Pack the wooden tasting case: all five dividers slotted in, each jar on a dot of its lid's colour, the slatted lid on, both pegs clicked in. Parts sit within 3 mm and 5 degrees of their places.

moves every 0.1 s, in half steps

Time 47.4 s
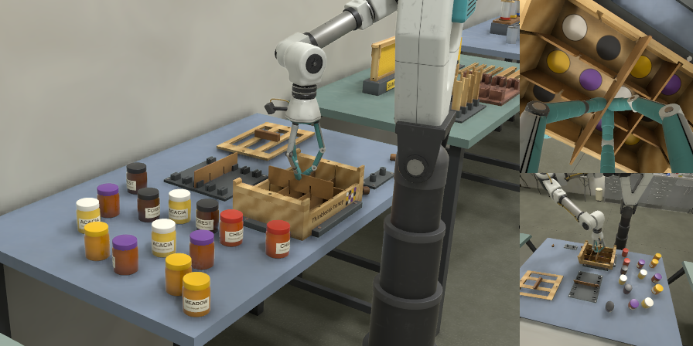C522 R529675691500600499557501582000t500494699i504505699m496505698e593565740

R502540498
R500544498
R500542498e488512497
R500538498m524484487
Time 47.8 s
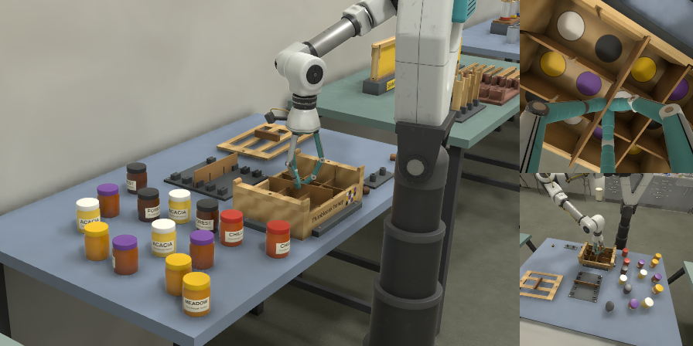C522 R529682691499600499557501582000t500495698i504505699m496505698e591568739

R502528496
R500518498
hold
hold
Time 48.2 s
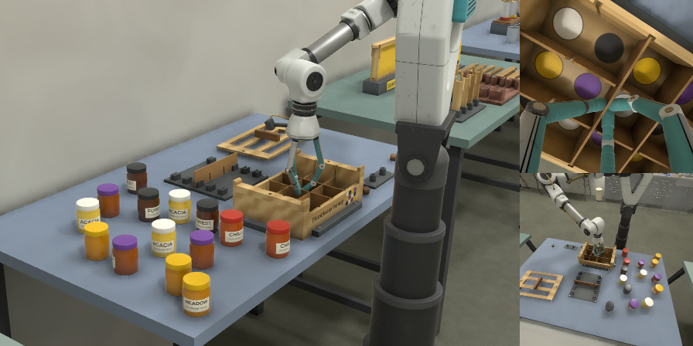C522 R529685690499600499557501582000t500495698i503505699m496505698e590568739

hold
R500502498t500511496i487491494m513492494
Rt500499500i500500501m501500500
R500500498i501500500m499500500
Rt500499500i501500500m499500500
